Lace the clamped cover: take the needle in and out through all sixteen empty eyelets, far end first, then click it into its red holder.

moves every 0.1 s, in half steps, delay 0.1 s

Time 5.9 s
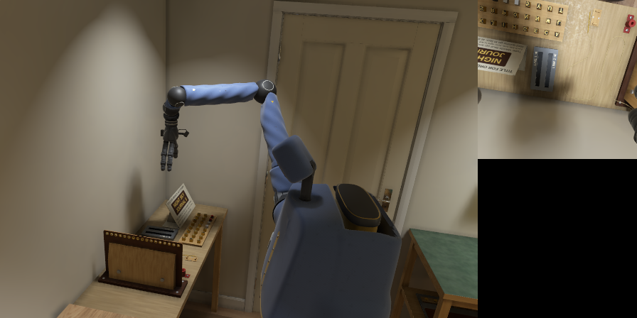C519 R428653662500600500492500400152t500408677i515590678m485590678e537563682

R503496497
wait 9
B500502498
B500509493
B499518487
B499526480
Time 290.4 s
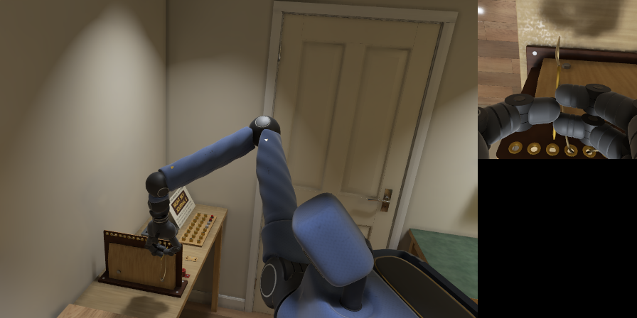C519 R440714559504598521402500518000t500491658i515507660m485507660e531581565

R506496516515500498500
R505500512526500496500
R504504509532500496500e431488481
R503504505534500494500i500498498
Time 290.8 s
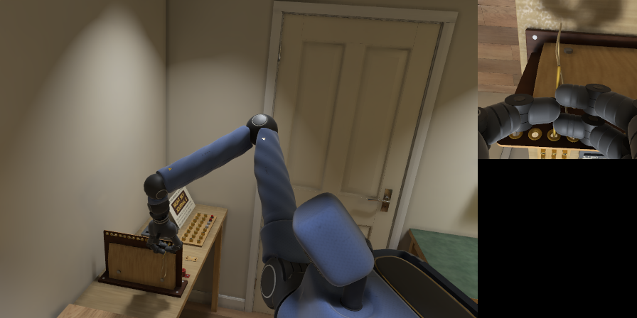C519 R441714563506595532402500518000t500491658i515507660m485507660e526580564

R505504503532500494500e416506481
R503504503531500493500e423524493
R505504505530500495500
R505504503528500495500
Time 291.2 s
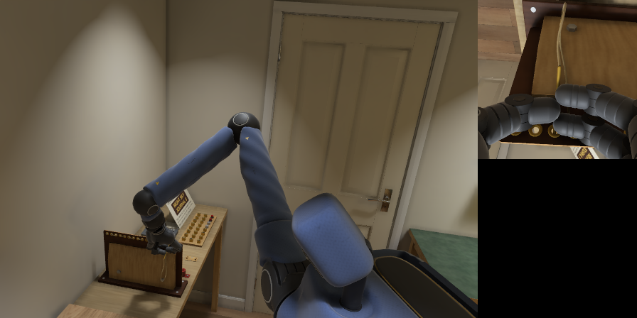C519 R441716565510583555402500518000t500491658i515508660m485507660e506580558

R505504503526500496500i500498499e415498462
R503504503524500496500e417490454
R505502503519500497500e427488453
R503502503513500497500e445492464
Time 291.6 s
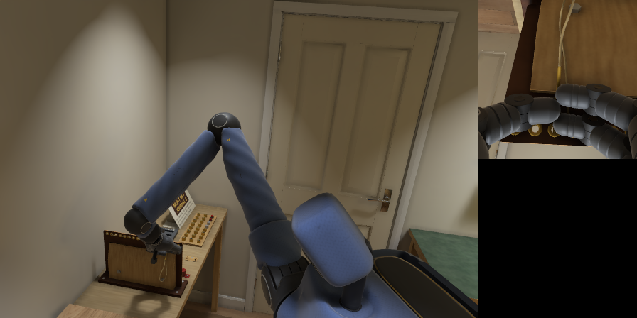C519 R441717566513570570402500518000t500491658i515508660m485507659e488577548

R505500503506500500500
hold
R505500503
hold
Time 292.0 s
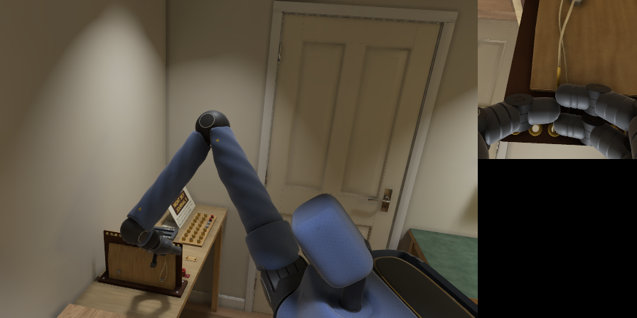C519 R442717566513567573402500518000t500491658i515508659m485507660e485576546

Ri500499500
Rt500498500i500502500m500502500
Rt500493501i500507501m500507501
Rt500491501i500509501m500510500
Rt500491502i500509502m500509501
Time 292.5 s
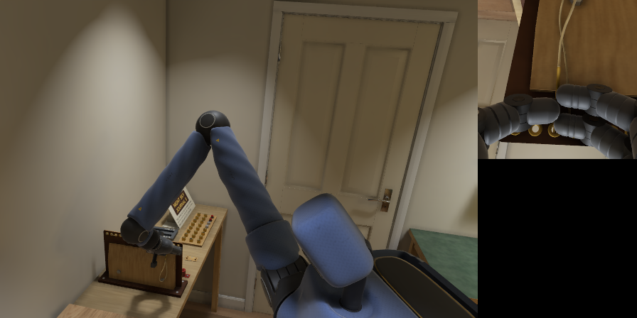C519 R442717567513567573402500518001t500487658i515511659m485511659e485576546

R502496499t500496500i500504500m500508501
Rt500499500m500506502
Rm500505502
hold
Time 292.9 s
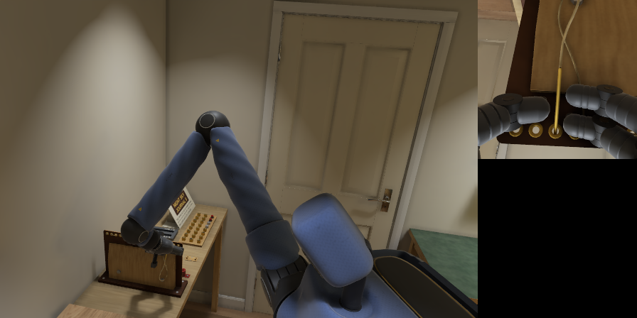C519 R442717567513567573402500518013t500481658i515517660m485518659e485576546

hold
R502500499m500502502
R500504490498500501500e488500491
R499512481496500501500m500501502e478492480
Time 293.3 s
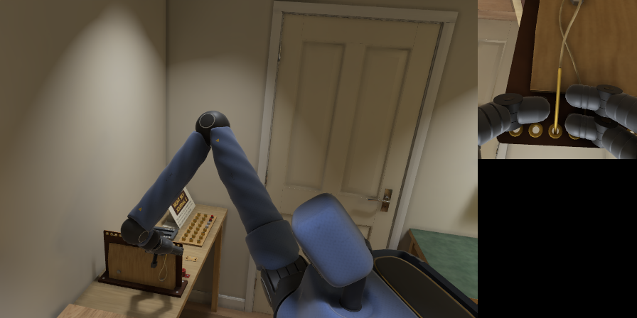C519 R442717566513567573402500518014t500481659i515517660m485519660e484576545

R497518470494500500500m500498500e470488470
R496524466491500502500m500497499e469488466
R497520470493500502500e474490471
R499512479494500500500e483496484
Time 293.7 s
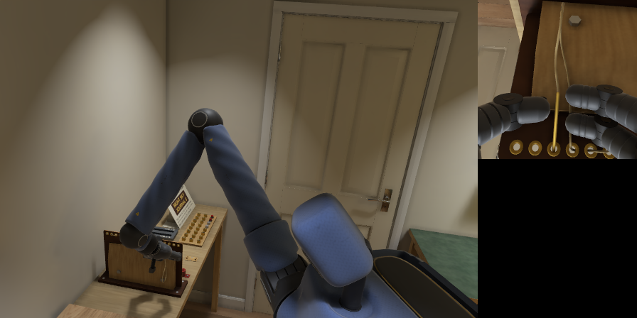C519 R440722561513570570402500518013t500481659i515517660m485518661e476572536

R502504490496500501500e496500499
hold
hold
hold
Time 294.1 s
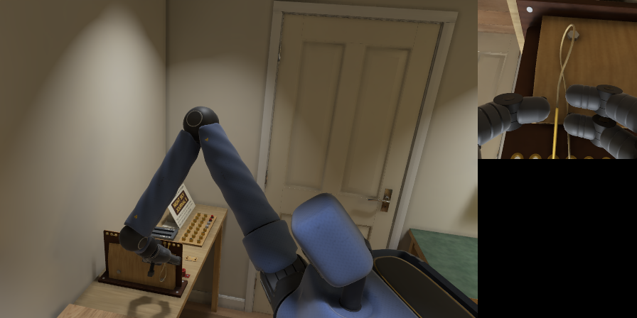C519 R440724559512571569402500518013t500481659i515517660m485517660e476571535

hold
hold
hold
R501498496t500505500i500496501m500495500
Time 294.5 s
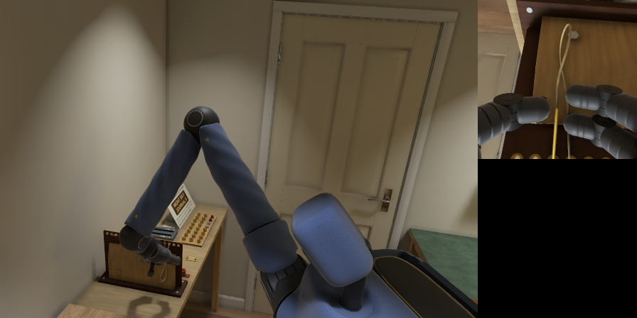C519 R440724559512572569402500518013t500481659i515517660m485517660e476571535

hold
Ri500495500m500495500
Rt500504500i500494500m500494500
Ri500494500m500495500
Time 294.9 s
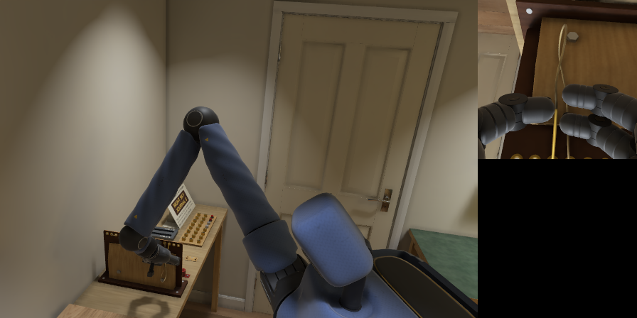C519 R440724559512572569402500518003t500486659i515512660m485512660e476571535

Rt500504500i500495500m500495500
Rt500501500i500499500m500499500
Rt500501499i500498499m500498499
Rt500503498i500497498m500496498
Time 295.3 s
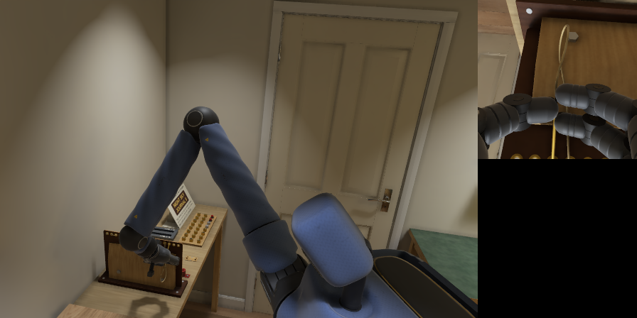C519 R440724559512572569402500518000t500489659i515508660m485508661e476571535

hold
hold
R503496497
R502488492502500500500
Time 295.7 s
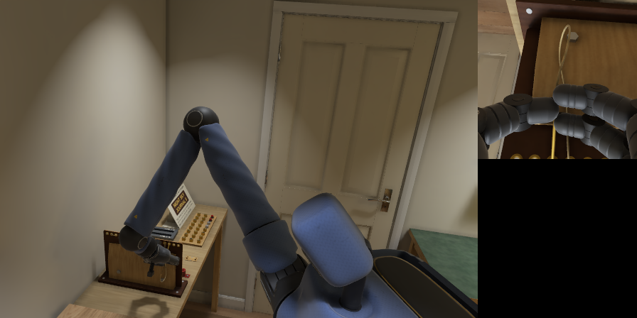C519 R440724559512572569402500518000t500490658i515505659m485508660e476571535

R500478490506500500500
R500470498511500499500
R503466511513502497500t500503499i500499500m500496498
R507466520513502497500
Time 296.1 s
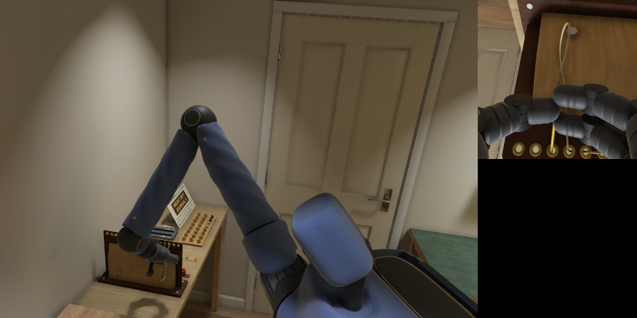C519 R440719558513568572402500518000t500491658i515505659m485507661e473569530

R508466525513500497500
R510472527513500499500
R508478527513500499500
R505484520509500498500
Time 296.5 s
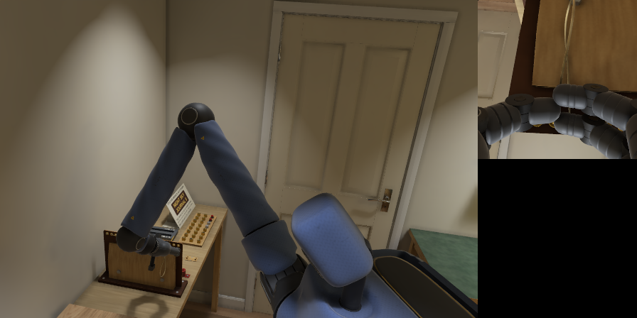C519 R441713564514561578402500518000t500491658i515505659m485508661e472567527

R503490511i500498499
hold
Rt500501500i500499500m500497498
hold
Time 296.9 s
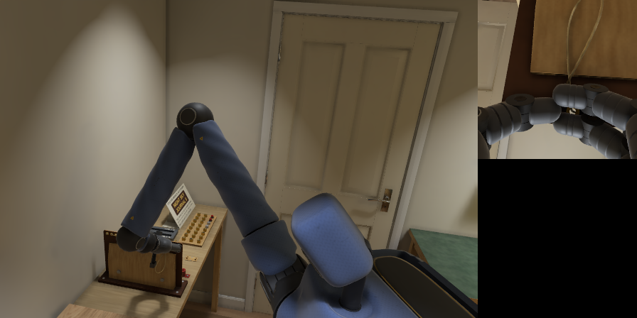C519 R441712567515559580402500518000t500492658i515505659m485507661e472567527

hold
R502496499
hold
Rt500501499
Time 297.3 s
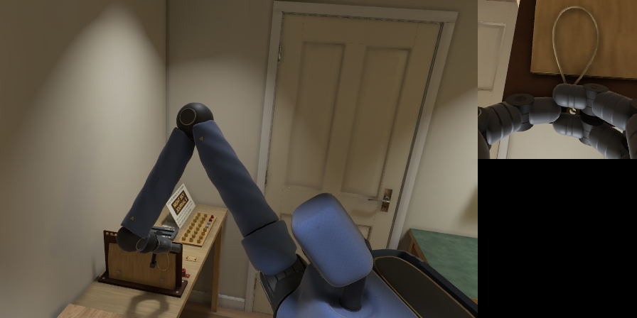C519 R441712567515559580402500518000t500491658i515505660m485506661e472567527

Rt500499499i500501500m500500499
R503498497t500495500i500506500m500505500
Rt500491500i500511500m500510500
Rt500492501i500510501m500510501
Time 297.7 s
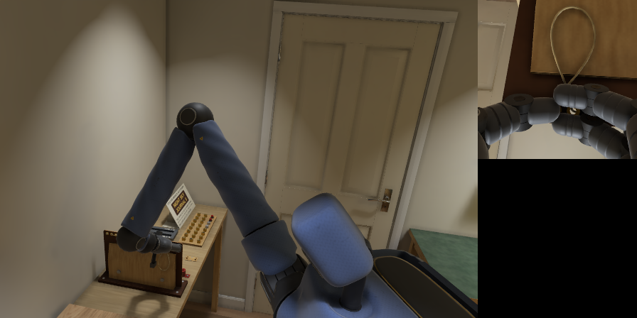C519 R441712567515559580402500518000t500489658i515508659m485508660e471567527

R503492497493500502500
R503484497484500504500m500503500e560484531
R505478497478500505500t500499500e581470530
R505474497474500504500i500501500e591468533
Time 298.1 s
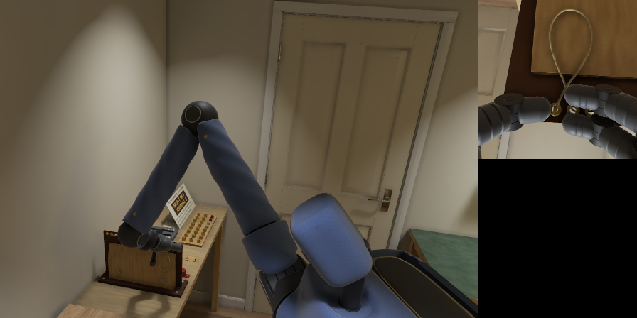C519 R441711566514565575402500518012t500482659i515516660m485516660e482562531

R503472497472500505500e599476541
R500476498469500507500e605488549
R502478500468500506500
R503480505468500506500
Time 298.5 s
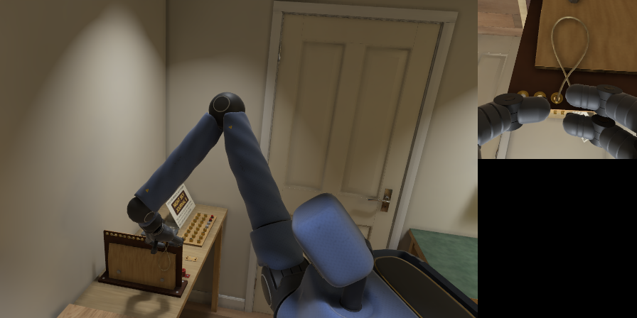C519 R442706566511580559402500518012t500482658i515517660m485516660e505558540

R504484507468500506500
R504488509466500506500
R503490511463500507500
R503490513463500507500
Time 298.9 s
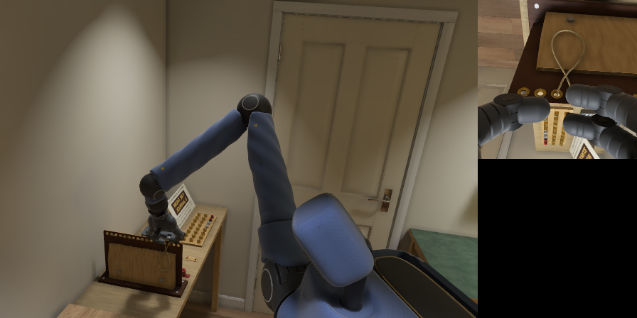C519 R442704567507592537402500518012t500482658i515517660m485516660e526561550

R505490514463500507500
R507490514463500507500
R507490514463500507500
R505494514465500508500e542536529
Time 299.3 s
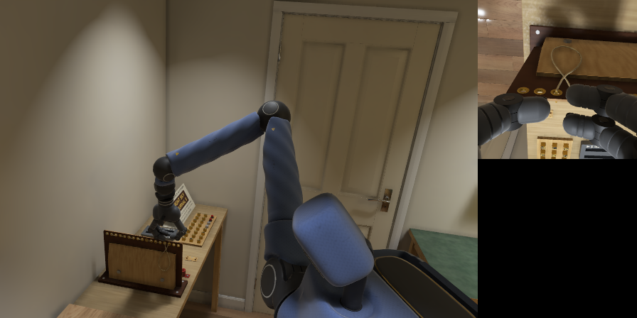C519 R443703570502599511402500518012t500482658i515517660m485516660e541568557

R504496516465500508500
R506498516463500507500
R506502516463500507500
R506504516463500507500
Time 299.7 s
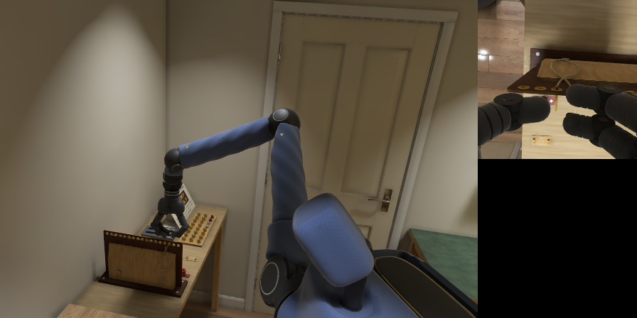C519 R443703572496599483402500518012t500482658i515517660m485516660e549576563

R506502516464500505500
R505506514466500506500
R503514513465500508500
R504528509463500507500
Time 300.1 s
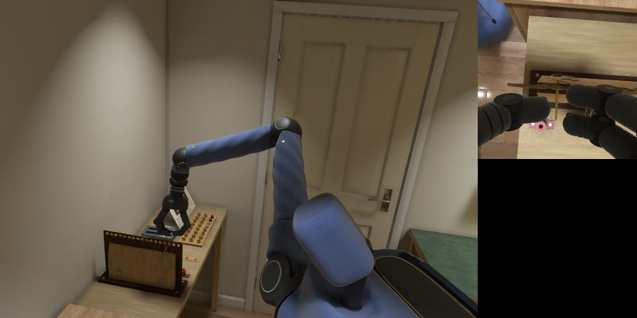C519 R443705575492590458402500518012t500482658i515517660m485516660e551587569

R502542507463500507500
R499544504468500506500
R499536504472500503500
R502522500483500502500
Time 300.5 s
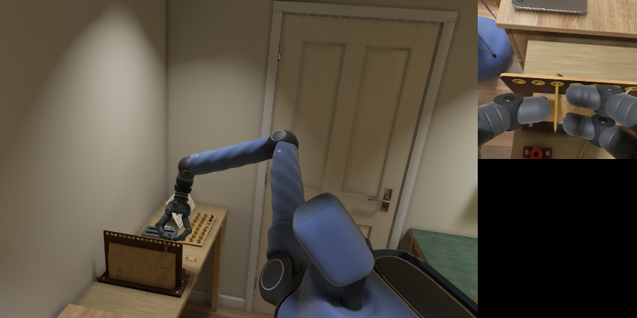C519 R443713577488576436402500518012t500482658i515517660m485516660e549600576

R502508499493500502500
R503498497
hold
Rt500501500i500499500m500499500
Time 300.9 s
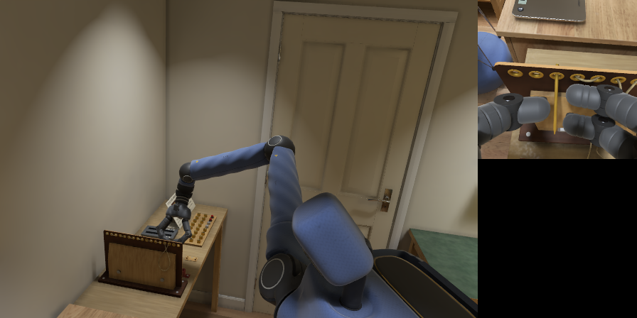C519 R443715577487572432402500518012t500482658i515517660m485516660e549603577

R500502494t500505500i500495500m500495500
R499506485
R499504485t500504500i500495500m500495500
Rt500504500i500495500m500495500
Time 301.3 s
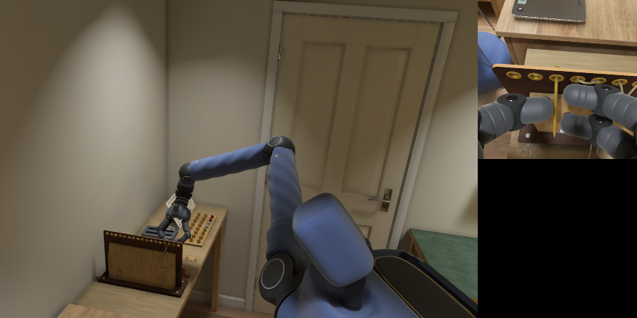C519 R443716576487572432402500518005t500485658i515514660m485513660e549603577

Ri500495500m500495500
Rt500504500i500495500m500495500
Rt500499500i500495500m500498500
Ri500495500m500500499
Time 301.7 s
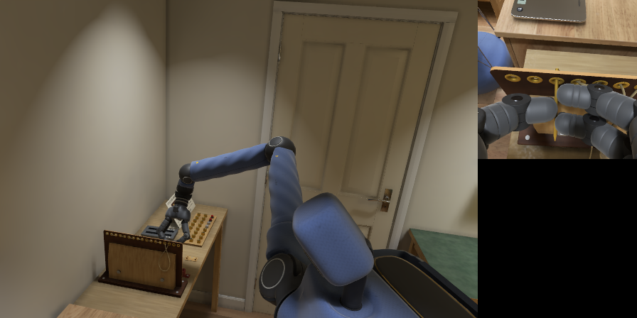C519 R443716575487572432402500518000t500489659i515508660m485508661e549604577

Rt500502499i500498499m500498499
Rt500504498i500498498m500497498
R503496495502500499500
R503496497507500498500
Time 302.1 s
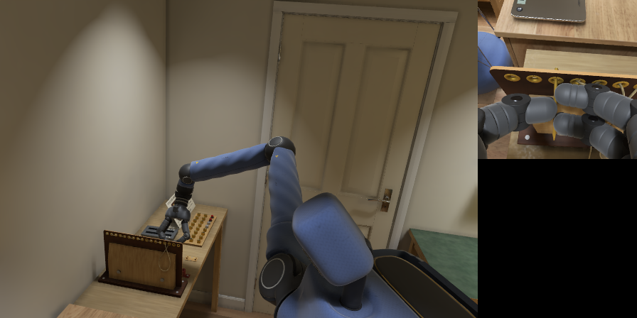C519 R443716575487572432402500518000t500488659i515507660m485507660e549603577

R504498501511500499500
R504502509515500498500
R505508520515500499500
R509514531510498500500
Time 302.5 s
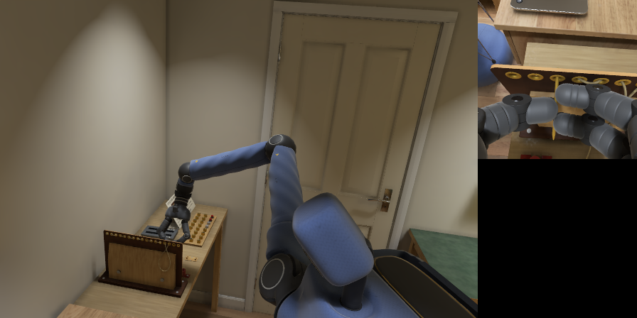C519 R443717577489578438402500518000t500489658i515507660m485507660e549600576

R515500549513496507500t500504498m500497498
R519478564521494514500
R525456574530488522500i500497498e527450476
R530446580537482526500m500496498
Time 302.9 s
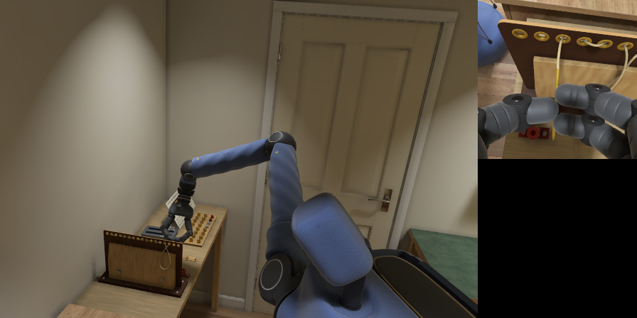C519 R446716589485584447401491514000t500489658i515507660m485507660e552593573

R527450581538476528500t500505497i500496498
R523464582539466526500m500495498
R520480577537458524500
R518486577537452524500t500506496i500495497m500495497
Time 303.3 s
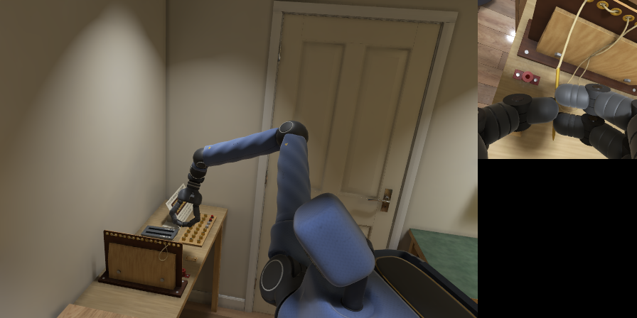C519 R451708607477592467405471486000t500489658i515507660m485507660e557582566

R519488575537450524500t500507496m500494497
R519486573539450524500
R519488571537450524500
R521488573537448524500t500508495i500494496m500493496
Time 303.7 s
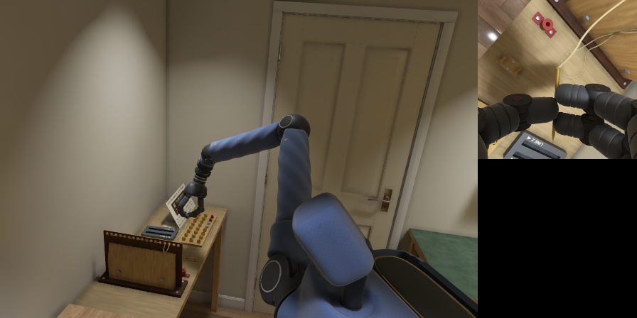C519 R454706622471594481421465450000t500489659i515507660m485507660e558577563

R519492571537450524500
R519492566537450524500
R514494543533448518500e499506504
R509498506528444513500e483498502
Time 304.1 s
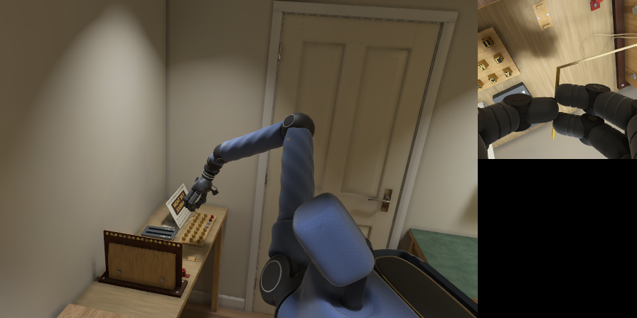C519 R458704640459591493458474413000t500489659i515507660m485507660e561576562

R498502467523440508500
R492502440518438502500
R491504428517438498500
R488506425517436498500
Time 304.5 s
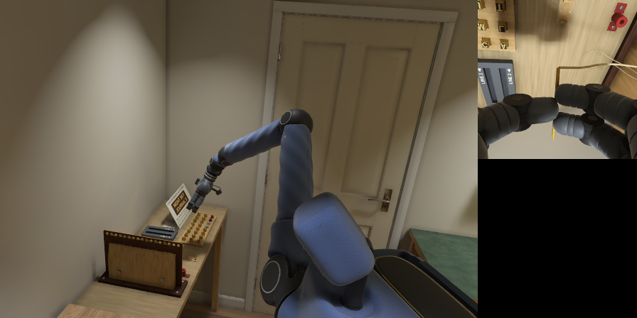C519 R457705632459590488503488401000t500489659i515507660m485507660e554569557

R488506425515436498500
R490504425515436498500
R490504423515436498500
R489504421516434496500
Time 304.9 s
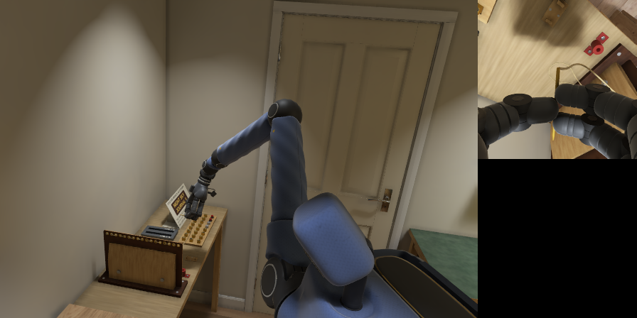C519 R455707616468593482549500413000t500489659i515507660m485507660e540560550

R490506425514438495500
R489510427511442497500e412480466
R490514432508448494500e413486468
R491516436506452493500e417492471
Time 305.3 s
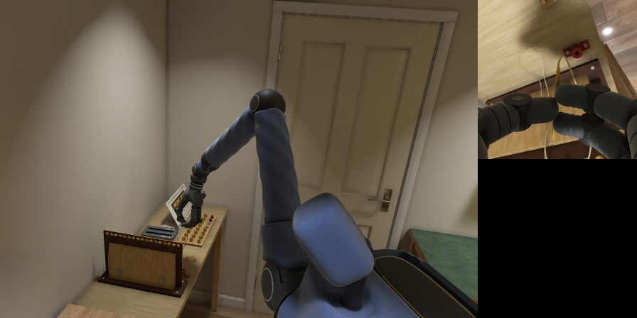C519 R453709600480596480582505443000t500489659i515507660m485507660e522552539

R491516438504456493500
R490516440504458493500t500507496i500494497m500494496
R493512447504466493500t500506497i500495498m500494497
R497508462503476495500
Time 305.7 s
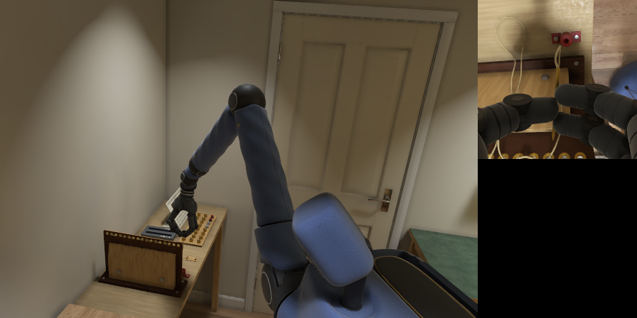C519 R451714587493598479596502473000t500489659i515507660m485507660e506550531

R501504478502486499500m500495497
R502500492500494500500
hold
hold
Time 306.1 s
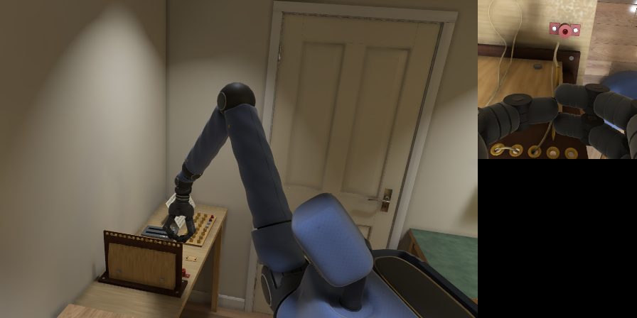C519 R450715583496598480598500482000t500489659i515507660m485507660e503549529

R501496496
R500492490t500508495i500494496m500493496
R500490484
R499490477496500501500
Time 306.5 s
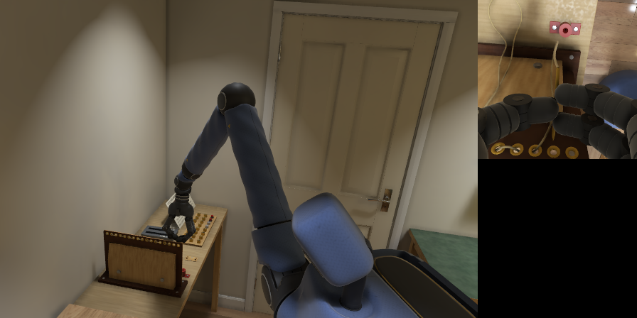C519 R450714582496598480598500482000t500489659i515507660m485507660e503548528

R500492475489500501500m500493495
R500498482479500503500
R501504486470500505500
R500506492463500507500
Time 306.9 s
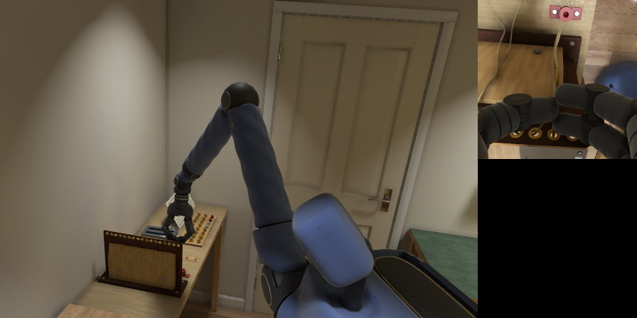C519 R450714578495596472598500482000t500489659i515507660m485507660e507550532

R500506492461500509500
R500506492461500509500t500509494i500493496m500491495
R500504490461500507500m500492495
R500504490463500507500i500492495m500491494
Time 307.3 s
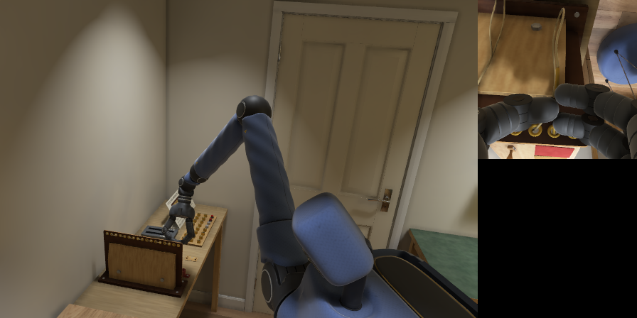C519 R449716576490582444598500482000t500490659i515507660m485507660e524567554

R500504492468500506500i500493496m500492495
R501504494476500504500t500508495i500494496
R501502494483500504500t500509494i500493496
Rt500511493i500491495m500490494
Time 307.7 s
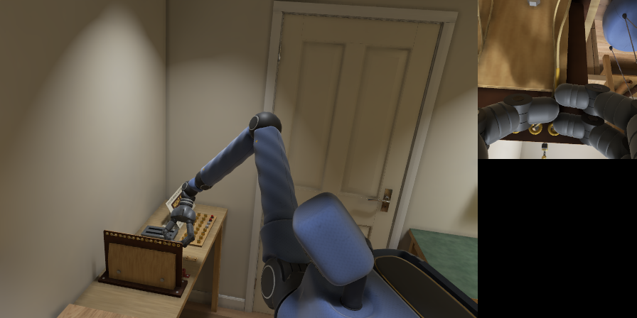C519 R449716574487568428598500482000t500490659i515507660m485507661e533581565

R501500494496500501500t500510494i500492496m500491495
Rt500511493i500491495
Rt500512493i500490495m500490494
Rt500509494i500492496m500492495
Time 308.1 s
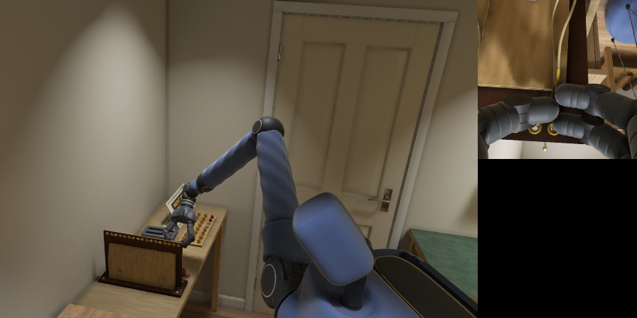C519 R449716574486566426598500482000t500489659i515507660m485507661e534582566

Rt500503499i500497499m500497499
Rt500499500i500501500m500501500
Rt500498500i500502500m500502500
Rt500496500i500504500m500504500
Rt500495500i500505500m500505500
Rt500491501i500510501m500510500
Rt500495500i500507501m500510500
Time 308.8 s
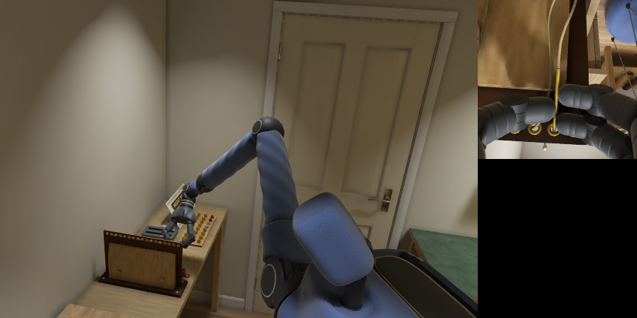C519 R448717574486565426598500482003t500485659i515511659m485510660e534583567

Rt500498500m500509500
Ri500501500m500506500
hold
hold
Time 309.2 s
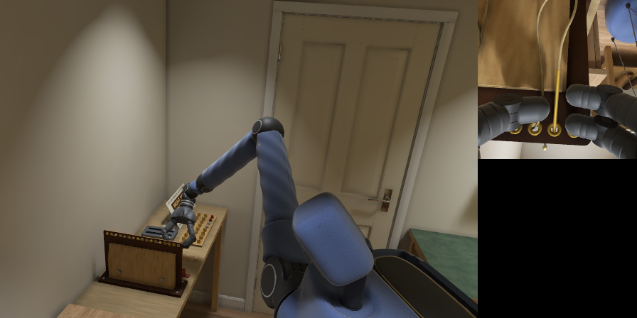C519 R448717574486565426598500482014t500481659i515517660m485519660e534583567

R502498500m500500501
R502504507504500499500m500499501
R505510514506500500500m500497500
R505516522509500498500m500497500
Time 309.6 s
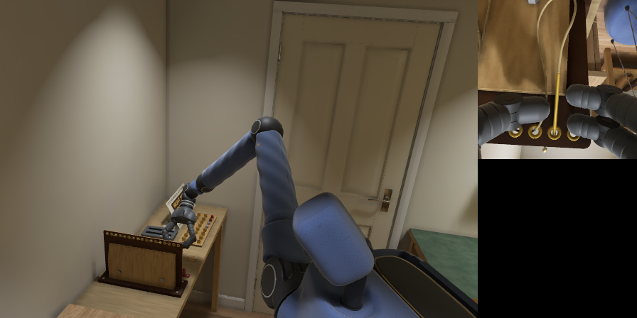C519 R449718575487567427598500482014t500481659i515517660m485520660e532582566

R507522529509500498500
R506520526509500498500
R506516518508500500500m500499500
R504506509
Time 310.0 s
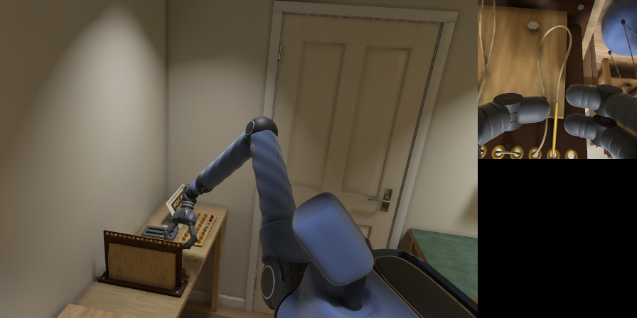C519 R449723581488571431598500482013t500481659i515517660m485518660e528583566

R504498501
hold
hold
Rt500504500i500496500m500496500
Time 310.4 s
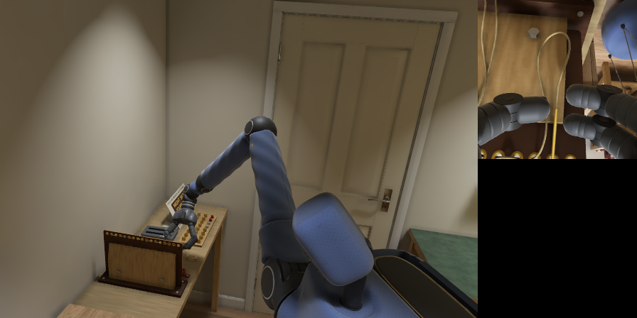C519 R450724581487572432598500482013t500481659i515517660m485517660e527582566

R501498496t500505500i500495500m500495500
Ri500495500m500495500
Rt500504500i500495500m500495500
Rt500504500i500495500m500495500
